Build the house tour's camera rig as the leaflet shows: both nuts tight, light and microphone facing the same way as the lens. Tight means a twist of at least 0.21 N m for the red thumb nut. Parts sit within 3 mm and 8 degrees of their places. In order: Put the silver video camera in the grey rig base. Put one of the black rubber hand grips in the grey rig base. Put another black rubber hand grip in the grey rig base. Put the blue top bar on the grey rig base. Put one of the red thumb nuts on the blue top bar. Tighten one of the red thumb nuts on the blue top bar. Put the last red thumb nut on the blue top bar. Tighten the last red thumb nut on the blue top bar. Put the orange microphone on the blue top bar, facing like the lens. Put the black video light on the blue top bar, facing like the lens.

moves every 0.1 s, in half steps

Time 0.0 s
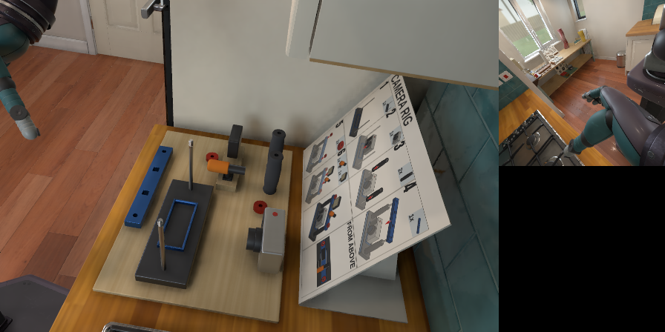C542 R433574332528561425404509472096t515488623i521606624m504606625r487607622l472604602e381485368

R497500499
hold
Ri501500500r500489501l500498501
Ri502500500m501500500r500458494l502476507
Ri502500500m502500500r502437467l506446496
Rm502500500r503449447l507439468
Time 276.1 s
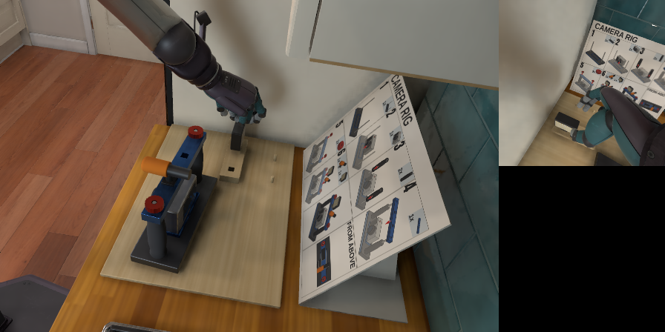C542 R507628427505593536599500485044t515517625i524576626m506577626r490540566l479539559e425515381

R499532506
R498514501
hold
hold
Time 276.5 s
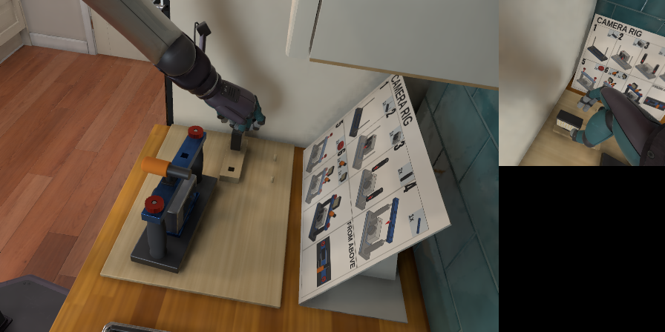C542 R507633428506593537599500485044t515517625i524576626m506577626r490540566l479539559e429519376

hold
hold
R500526510501502502500
R501552519
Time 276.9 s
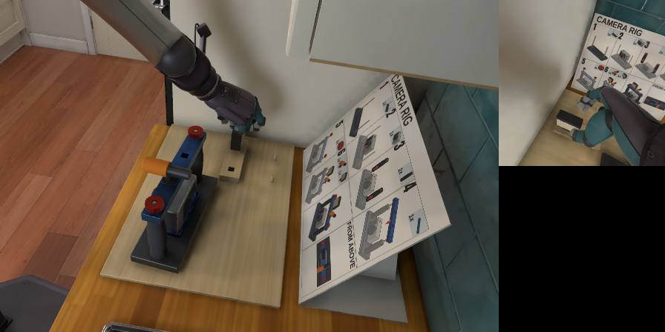C542 R507634428506593537599500485044t515517625i524576626m506577626r490540566l479539559e429519376

R503566525
R503562525
R501542516
R497526509
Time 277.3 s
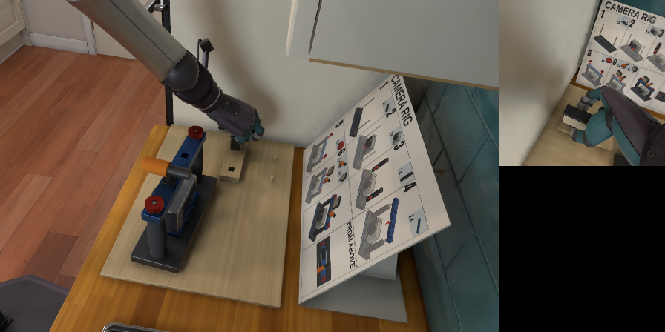C542 R508643432505593537599501484044t515517625i524576626m506577626r490540566l479539559e435528377

R498510504
hold
hold
hold
Rt500507500i500493500m500493500
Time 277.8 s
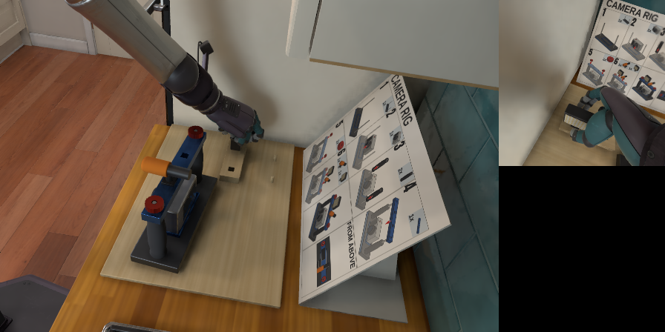C542 R508644433505593537599501484044t515517625i524576626m506577626r490540566l479539559e435529377

Rt500513500i500487500m500487500
Rt500513500i500486500m500487500
Rt500511500i500493500
Rt500499499i500496499
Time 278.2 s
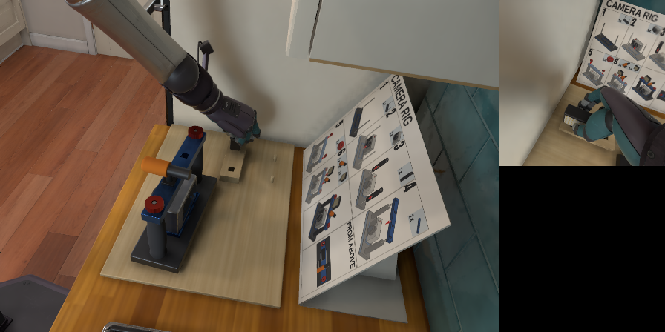C542 R508644433505593537599501484021t515528625i524564626m506565626r490540566l479539559e435529377

Rt501510497i499493498m500494498r500500499l500500499
Rt502520493i498488496m499490495r500500497l500500497
Rt503530489i498486495m499487494
Rt503528489m499487494r500500497
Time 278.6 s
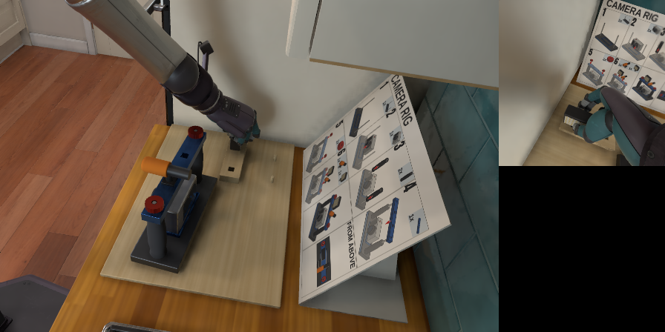C542 R508644433505593537599501484018t515529624i524562626m506563625r490540563l479540557e435529377

Rt504529489i498485495r500500497l501501498
Rm499486494l501501498
Rr500500497l500501498
hold
Rr500501497l500500498
hold
R496496498l500501498
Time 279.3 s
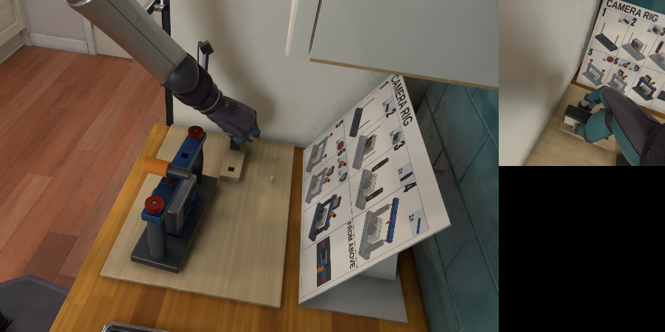C542 R508644433505593537599501484018t515529624i524562626m505563625r490541558l479541553e435529377

R496484498
R496468498r499501499l500501498
R494450499502500496500
R490432500504498492500
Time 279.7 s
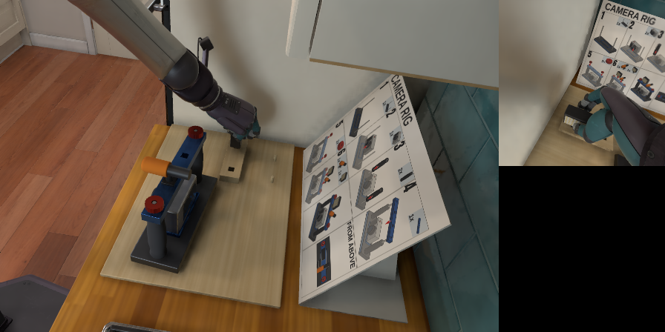C542 R508641433506593538599500484018t515529624i524562626m505563625r490542557l478542551e434527377

R483406500511494485500r500502499
R477382502520488476500e476466385
R470364502526486470500e473476356
R468356500529484465500
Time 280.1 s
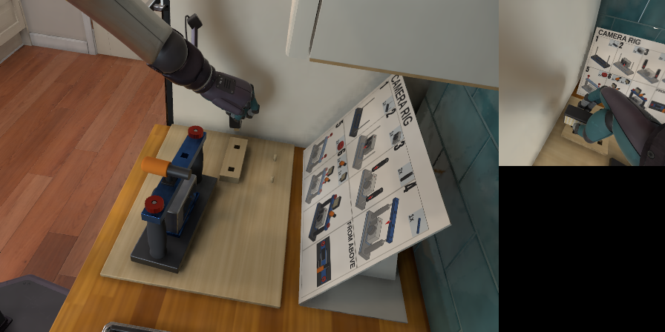C542 R505626433513589545599492488018t515529624i524562626m505563625r490543556l478542551e430521364

R467360491529484465500
R466370480530484467500
R467386460528490478500
R468404440526498492500
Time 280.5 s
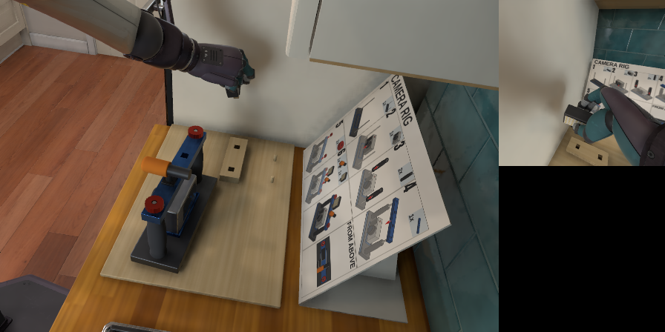C542 R501606431523578558597477493018t515529624i524562626m505563625r490543556l478542551e424520342

R467422418521508510500
R467442399519514524500
R466458380516518533500
R465472366516520537500
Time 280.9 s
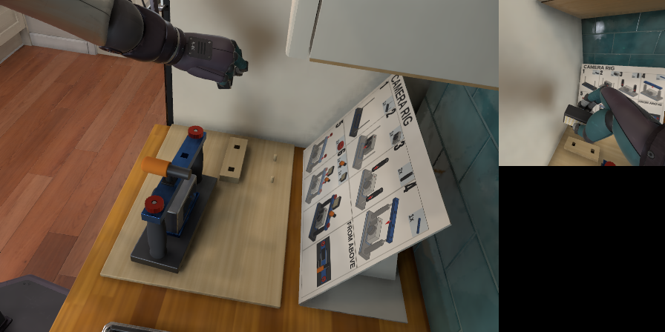C542 R497595418520573565598485486018t515529624i524562626m505563625r490543556l478542551e412512332

R466484363515520539500
R465492369512520538500
R464500389502516530500
R463508409486510522500
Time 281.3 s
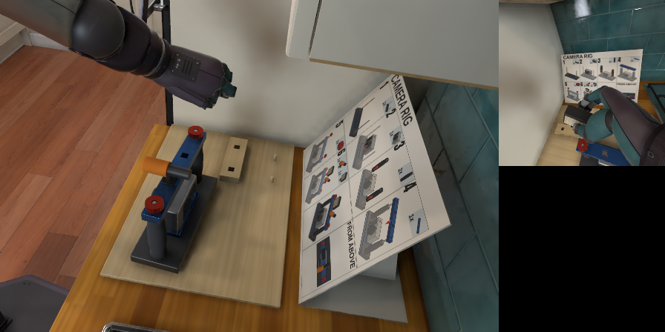C542 R492594398513572568597506475018t515529624i524562626m505563625r490543556l478542551e398503331

R460520435472504512500
R460528457459498507500
R457536474452494501500
R461538483451492500500
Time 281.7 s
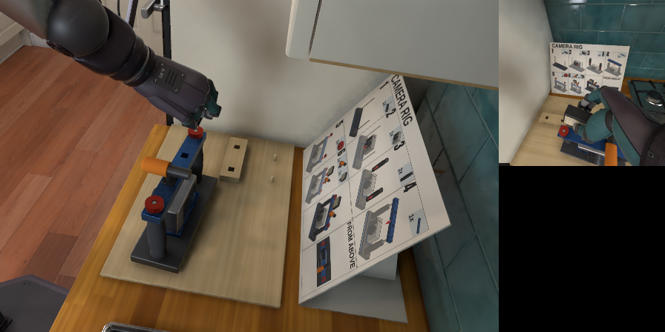C542 R486598389509583554596507473018t515529624i524562626m505563625r490543556l478542551e393494344

R466542490460494499500
R477542492470496499500
R485534496482498498500
R492522496
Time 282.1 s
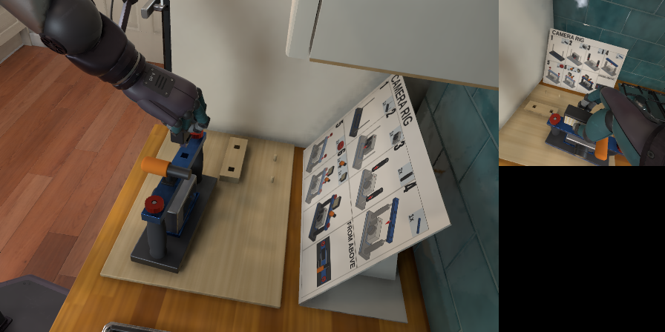C542 R482605387509592539597501475018t515529624i524562626m505563625r490543556l478542551e395492355

hold
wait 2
Rt503528489i497484494m500487494
hold
hold
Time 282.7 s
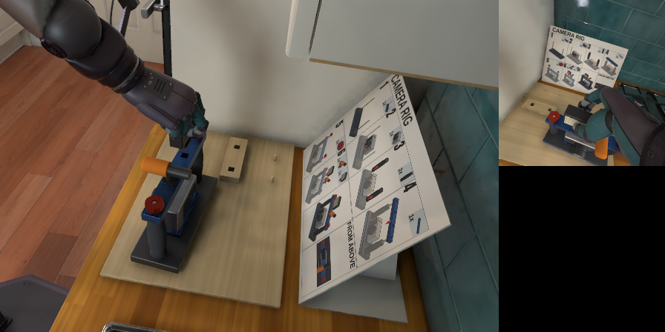C542 R482607387509593537597500475018t515530624i523562626m506563625r490543556l478542551e395492355

R499506498
R501512497499500503500
R502516499
R502514499
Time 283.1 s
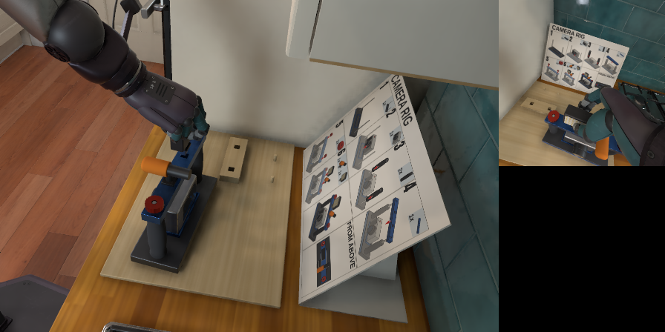C542 R482609387508593537597501475018t515530624i523562626m506563625r490543556l478542551e397493355

R500512500
R499508498
hold
R496502498
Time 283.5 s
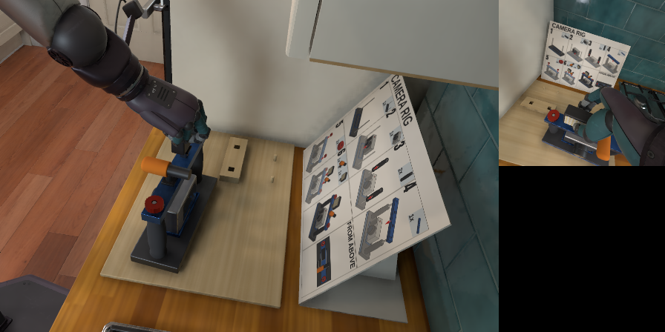C542 R482610387508593536597502475018t515530624i523562626m506563625r490543556l478542551e399494355

hold
hold
hold
R497502499
R497506499
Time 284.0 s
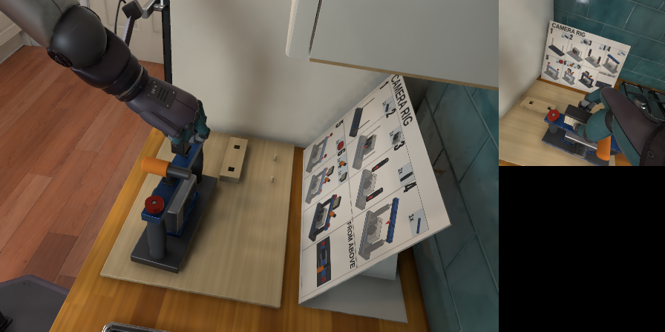C542 R482610387508593536597501475018t515530624i523562626m506563625r490543556l478542551e399494355

hold
hold
hold
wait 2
R496504498
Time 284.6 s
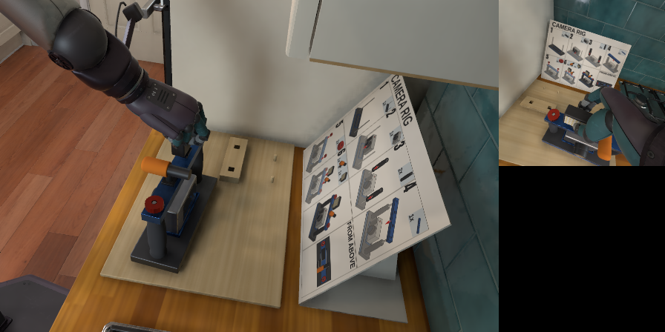C542 R482611387508593537597501475018t515530624i523562626m506563625r490543556l478542551e399494354

R496508498
R496512498
R496512498
R496510498
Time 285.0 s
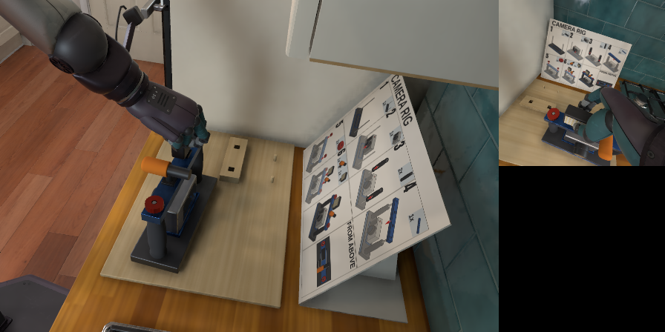C542 R482613387508593536597501475018t515530624i523562626m506563625r490543556l478542551e401495353

hold
R497502499
hold
hold
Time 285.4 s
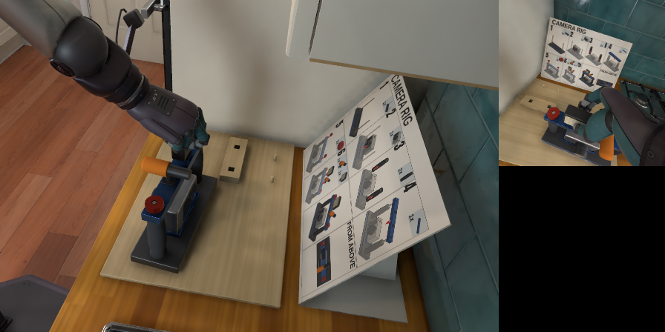C542 R482614387508593536597501475018t515530624i523562626m506563625r490543556l478542551e401496353

hold
Rt501514496i499492497m500493497
Rt499500500i500499500m500499500
Rt500498500i500502500m500502500
Rt500496500i500504500m500504500
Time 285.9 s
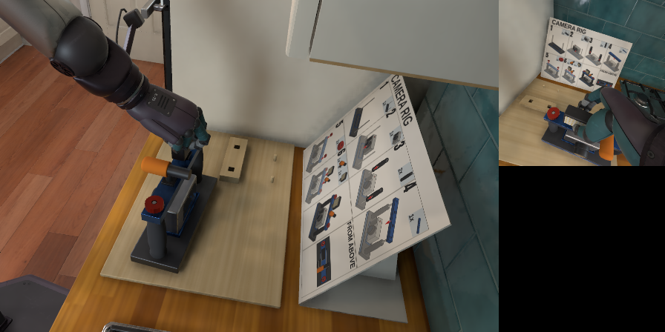C542 R482614387508593537597501475022t514527624i523564626m506565626r490543556l478542551e401496353

Rt500493500i500510500m500509500r500499502l500499501
Rt501493500m500508500r500498505l501498505
Rt501497500i500505500m500504500r500499504l500499504
Rr500497504l501498504
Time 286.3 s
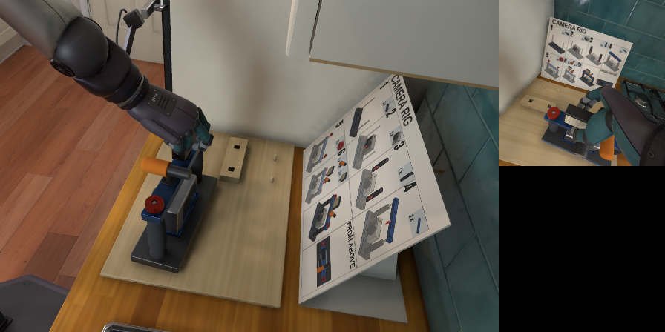C542 R482614387508593537597502475036t515521624i523573626m506572626r490542560l478540555e402496353

Ri500499499r500498504l500499504
Rl501499504
hold
Rr500500502
Rl500500501
hold
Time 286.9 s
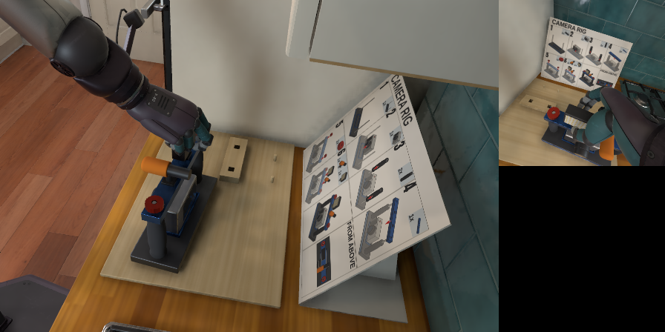C542 R482614387508593536597502475035t515522624i523572625m506572626r490540565l479539559e402496353

Rr500501501
R497488495t500498500i500502500m500502499
R494466492
R495444489t500498500m500502500
R494428487
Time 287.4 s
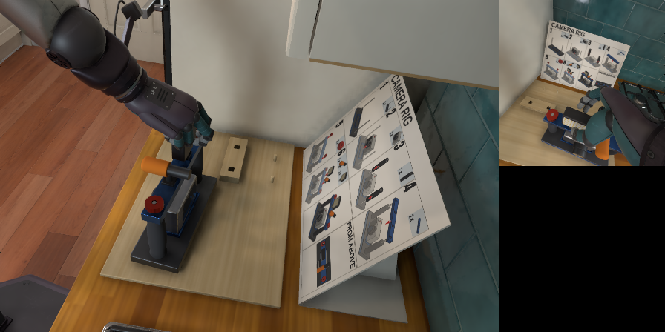C542 R482609386508593536597501475039t515520624i523574625m506574625r490540566l479539560e398494354

R495414489
R497400492
R497390495
R498384497
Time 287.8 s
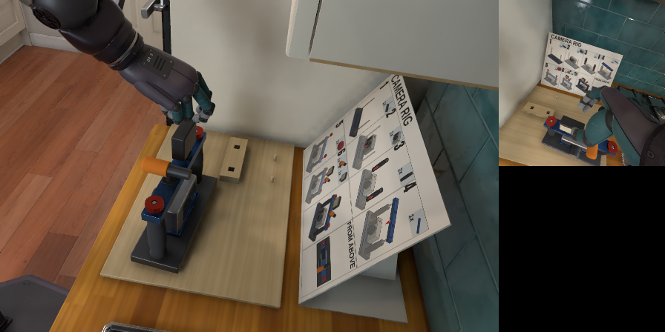C542 R482597385508593536597501475039t515520624i523574625m506574625r490540566l479539560e388488361

R496400498
R496430498
R496462498
hold
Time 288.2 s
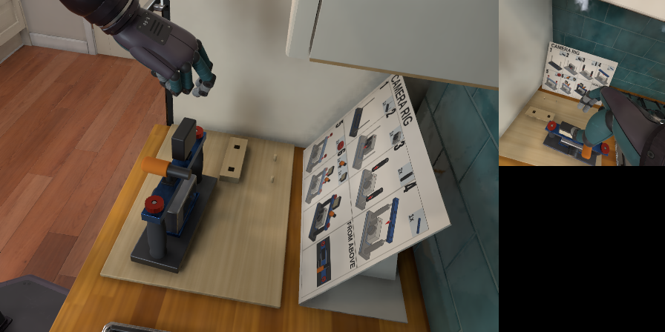C542 R482584385508593536597501475039t515520624i523574625m506574625r490540566l479539560e379485367

R499492498
hold
hold
hold
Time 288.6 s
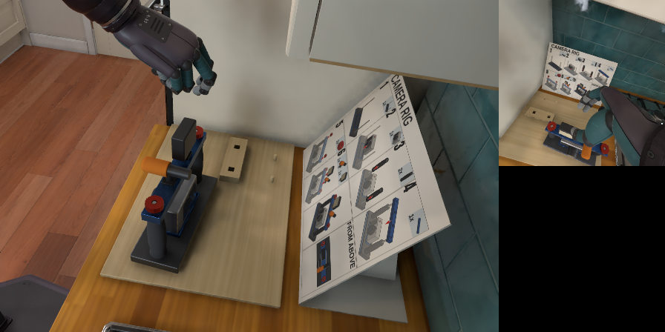C542 R482584385508593536597502475039t515520624i523574625m506574625r490540566l479539560e378485367

hold
hold
hold
hold
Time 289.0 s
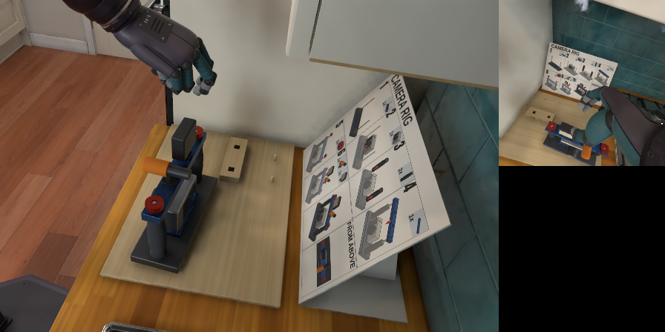C542 R482584385508593536597502475039t515520624i523574625m506574625r490540566l479539560e379485367

hold
hold
hold
hold
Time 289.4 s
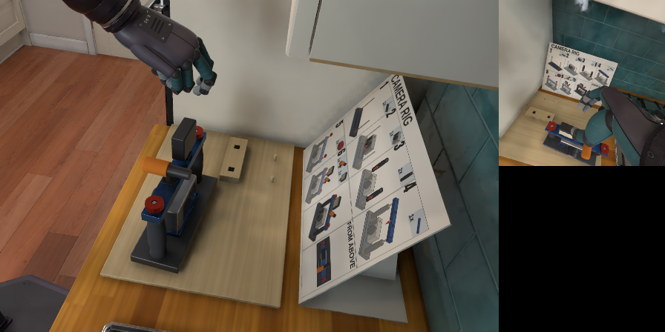C542 R482584385508593536597502475039t515520624i523574625m506574625r490540566l479539560e379485367

done
